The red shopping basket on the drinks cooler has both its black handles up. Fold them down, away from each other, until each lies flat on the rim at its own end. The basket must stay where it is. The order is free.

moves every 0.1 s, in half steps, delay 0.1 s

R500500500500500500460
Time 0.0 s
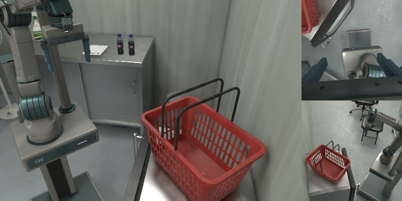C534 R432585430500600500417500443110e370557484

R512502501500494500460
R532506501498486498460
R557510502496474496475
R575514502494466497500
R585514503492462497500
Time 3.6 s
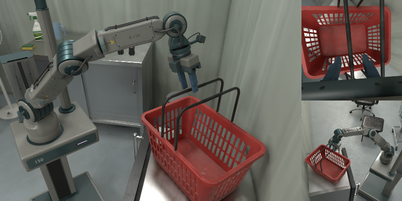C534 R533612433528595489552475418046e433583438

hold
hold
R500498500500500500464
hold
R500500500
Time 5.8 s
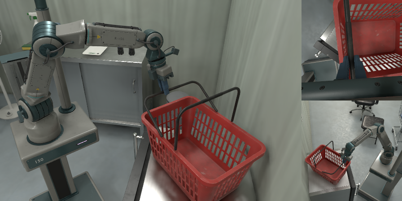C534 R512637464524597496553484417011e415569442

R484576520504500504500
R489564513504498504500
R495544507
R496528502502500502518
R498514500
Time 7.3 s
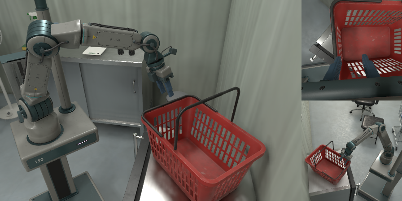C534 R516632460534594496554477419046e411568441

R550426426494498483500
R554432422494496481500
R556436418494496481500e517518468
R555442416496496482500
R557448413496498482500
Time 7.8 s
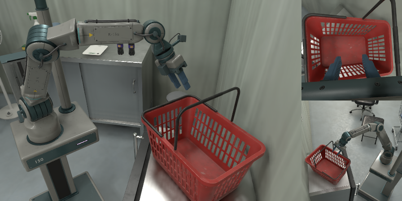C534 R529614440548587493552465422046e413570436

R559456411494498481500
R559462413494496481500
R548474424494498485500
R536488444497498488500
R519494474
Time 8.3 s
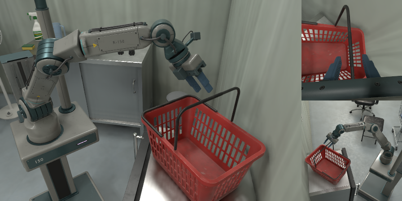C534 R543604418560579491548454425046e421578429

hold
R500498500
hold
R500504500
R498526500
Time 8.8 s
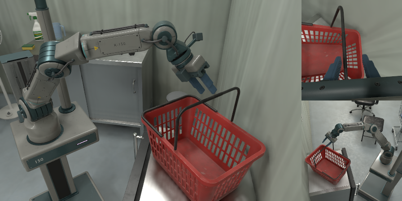C534 R544604416562578491548453426046e423580427

R498548502
R498550502
R498534500
R498516500
hold
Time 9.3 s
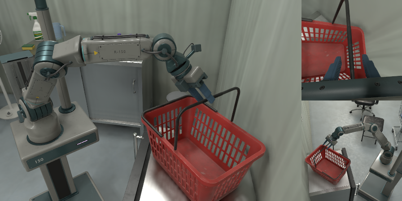C534 R544613417562578491548453426046e420579426

R500500500
R500500500500500500464
hold
hold
hold
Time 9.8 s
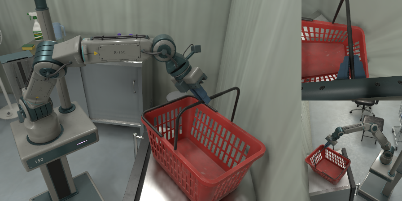C534 R544614417562578491548453426009e420579426

R500500500500500500497
hold
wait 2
R514502478498500498500
R527506455
R545516431496502498507
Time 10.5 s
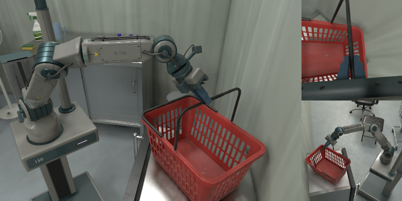C534 R546614414562578490548452426010e421580425

R554528418496502496500
R555544414494500497507
R551558416494500497500
R546570425493502495500
R541578433
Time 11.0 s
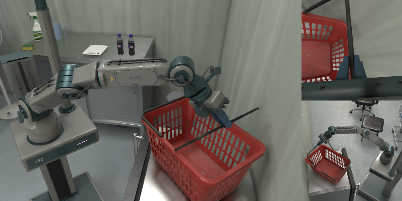C534 R559624394564576487546448428011e436596421

R534588446496500496500
R529596455494500497500e520558476
R519586470
R510572481498500498500
R505552489498500498500
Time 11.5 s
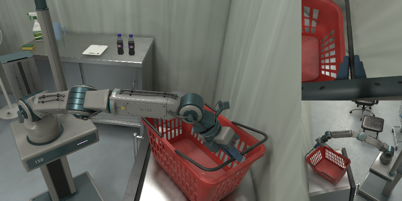C534 R566646382566574484545445430011e443612416

R502534496498500498517
R500512498
R500498500
hold
hold
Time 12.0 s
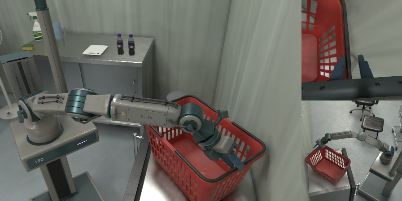C534 R567652381567573483545443431028e443613414

hold
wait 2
R480478504
R461454510500500500540
R443428514500500498540
R437416517500500500540
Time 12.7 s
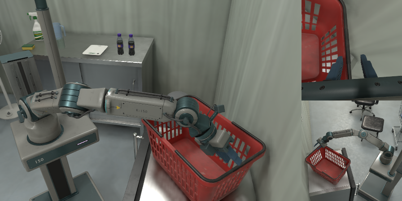C534 R562646383567573483544443431054e438607413

R437408517500500502540
R443406516500500502531
R457420511
R471442507
R486470503
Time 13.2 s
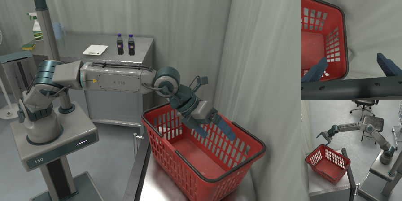C534 R548623386567573483544443431110e424590414

hold
R500498500
hold
hold
hold
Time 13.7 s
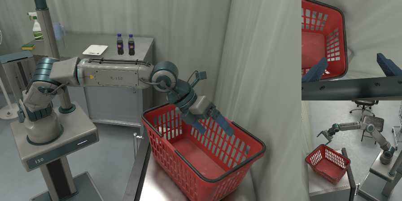C534 R547621386566573483544443431110e422588415

hold
hold
hold
hold
hold
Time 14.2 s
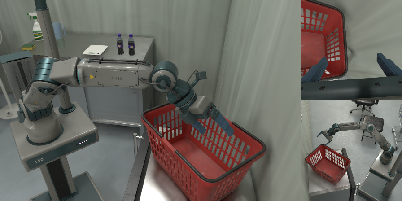C534 R547621386566573483544443431110e422588415

hold
hold
hold
hold
hold
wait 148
done
